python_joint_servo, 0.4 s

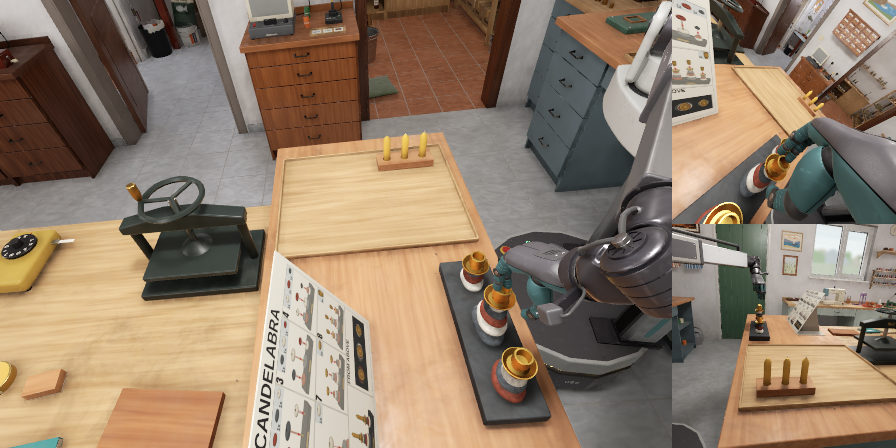R joints -62 91 267 -32 -111 119, 465 570 1013, 0 1 -100, 45 -89 0, 41, tips 14 20 122, 24 77 123, 6 75 123, -8 29 72, -18 30 65. Torso joints 697. Base. Camera 649 913 1532, 17 -67 -72, -98 -15 -9
arm.servo_j([-1.079, 1.594, 0.267, -0.554, -1.939, 2.074])
arm.gripper.move(0.041)
arm.move_thumb(0.014, 0.020, 0.122)
arm.move_index(0.024, 0.077, 0.123)
arm.move_middle(0.006, 0.075, 0.123)
arm.move_ring(-0.008, 0.029, 0.072)
arm.move_little(-0.018, 0.030, 0.065)
torso.move(0.697)
base.move(0.000, 0.000, 0.000)

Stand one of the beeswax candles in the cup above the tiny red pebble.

arm.servo_j([-0.977, 1.621, 0.193, -0.618, -1.838, 1.852])
arm.move_thumb(0.015, 0.020, 0.122)
arm.move_index(0.023, 0.075, 0.123)
arm.move_middle(0.006, 0.076, 0.122)
arm.move_ring(-0.009, 0.031, 0.077)
arm.move_little(-0.018, 0.032, 0.070)
